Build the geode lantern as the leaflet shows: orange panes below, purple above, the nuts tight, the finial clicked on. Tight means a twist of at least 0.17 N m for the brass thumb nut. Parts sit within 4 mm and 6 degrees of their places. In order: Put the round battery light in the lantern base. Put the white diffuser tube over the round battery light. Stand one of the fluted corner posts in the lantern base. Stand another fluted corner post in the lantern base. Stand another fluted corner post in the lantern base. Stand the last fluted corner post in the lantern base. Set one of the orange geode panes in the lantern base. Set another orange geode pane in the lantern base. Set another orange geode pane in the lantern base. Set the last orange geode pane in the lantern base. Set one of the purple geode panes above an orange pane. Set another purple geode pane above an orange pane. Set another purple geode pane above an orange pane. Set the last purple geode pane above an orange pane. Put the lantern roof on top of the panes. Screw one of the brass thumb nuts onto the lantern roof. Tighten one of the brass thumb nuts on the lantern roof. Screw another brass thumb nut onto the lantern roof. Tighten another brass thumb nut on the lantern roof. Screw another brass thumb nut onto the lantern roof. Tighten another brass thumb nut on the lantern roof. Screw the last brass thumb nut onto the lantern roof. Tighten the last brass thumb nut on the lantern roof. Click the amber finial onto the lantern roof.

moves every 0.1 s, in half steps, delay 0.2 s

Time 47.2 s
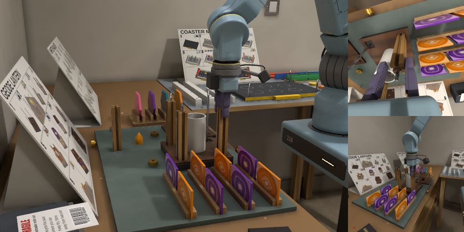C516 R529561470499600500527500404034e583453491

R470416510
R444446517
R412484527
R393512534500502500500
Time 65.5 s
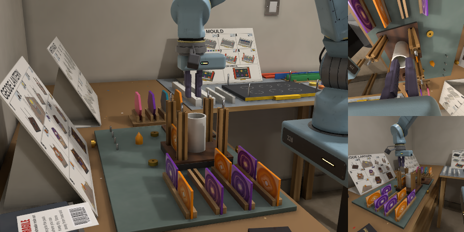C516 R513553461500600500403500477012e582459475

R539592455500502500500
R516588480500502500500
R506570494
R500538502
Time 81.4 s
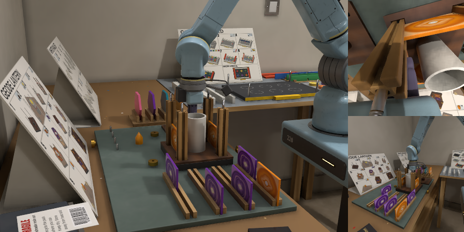C516 R511579494500600500527500404003e561464496

R498500500500500500514
R498500500500500500506
hold
hold
hold
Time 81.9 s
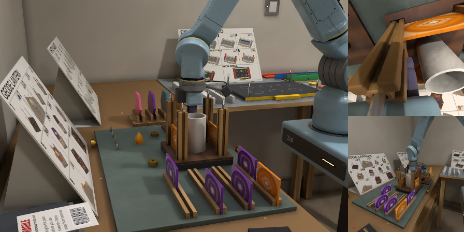C516 R510579494499600500527500404012e561464496

hold
R502472498
R502442498
R502410498
R500394496
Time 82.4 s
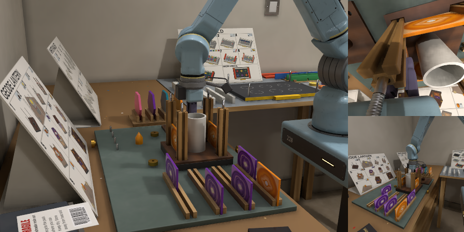C516 R511573494499600500527500404012e565461497

R506396484500510500500
R516418468500522498500
R529456442500538498500
R539488421500552500500
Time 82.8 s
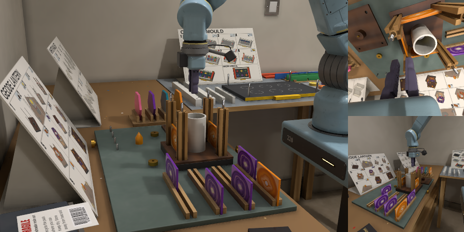C516 R513551491499600500519500402012e578453499

R545506409500560500500
R547512409500562500500
R547514409500562500500
R545514409500560500500
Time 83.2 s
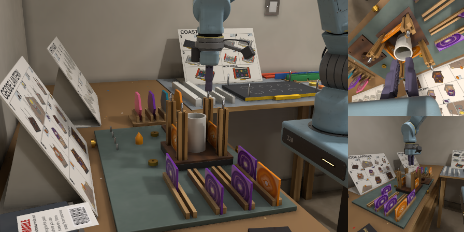C516 R522551472499600500476500403012e586452491

R545514409500562498500
R547514409498562498500
R547514409500562500500
R547514407500562500500e533516438
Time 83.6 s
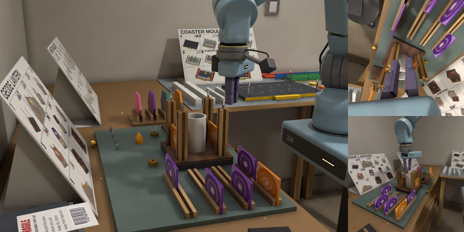C516 R533554452500600500435500424012e591454481

R545518411500560500500
R543528417500556500500
R531556438498542500500
R519582460498526500500
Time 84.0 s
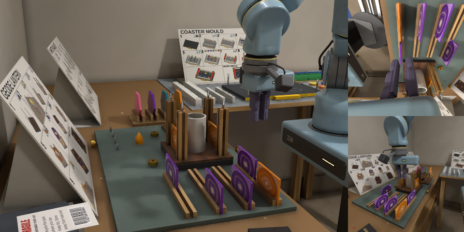C516 R543558433500600500408500461012e598458467

R508582482500512500500
R502566496
R500536502
hold
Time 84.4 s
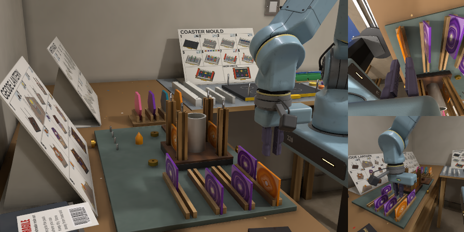C516 R546575427500600500404500472012e595466456

R500500502
hold
hold
hold
